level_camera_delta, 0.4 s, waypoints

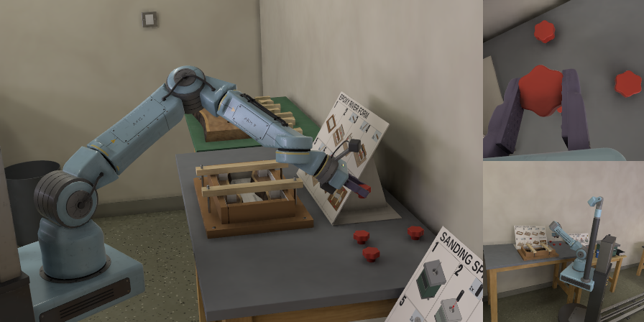R 262 551 1428, 83 55 -9, -10 0 -99, 32. Base. Camera 693, -1 31 95, 100 5 0

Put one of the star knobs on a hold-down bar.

R421490634499452500468 B500500500
